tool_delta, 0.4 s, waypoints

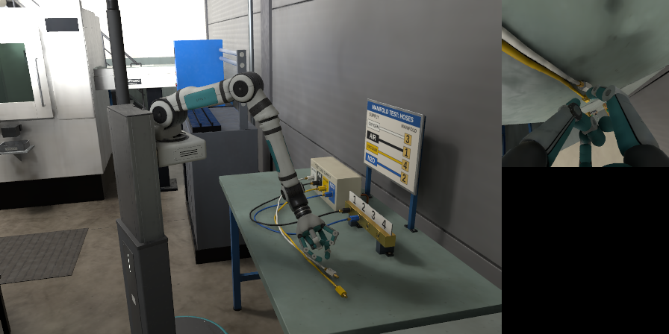R 230 723 1261, 36 72 -60, 37 -70 -61, 39, tips 0 28 100, 15 -5 147, 16 21 108, -16 22 108, -15 -5 147. Base. Camera 776, -1 30 95, 100 2 0

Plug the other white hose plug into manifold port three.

R500493529499499499499t500500500i500500500m499500500r499500500l500500500 B500500500
